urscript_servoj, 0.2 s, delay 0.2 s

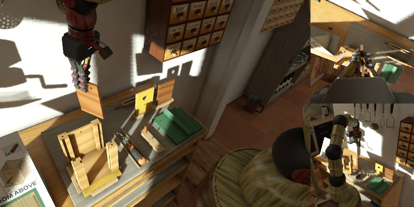R joints -15 5 33 79 -2 53 4, 644 150 331, 18 1 -98, 21 -98 3, 7. Torso joints 269. Base. Camera 169 435 739, 41 -62 -67, -78 -62 10
servoj([-0.2540, 0.0832, 0.5701, 1.3837, -0.0436, 0.9191, 0.0657])
rq_move(241)
set_torso([0.269])
set_base([0.000, 0.000, 0.0000])

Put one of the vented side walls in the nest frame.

servoj([-0.4576, 0.0518, 0.5557, 1.3878, -0.1611, 0.9708, 0.6601])
rq_move(255)
set_base([0.000, 0.000, -0.0004])
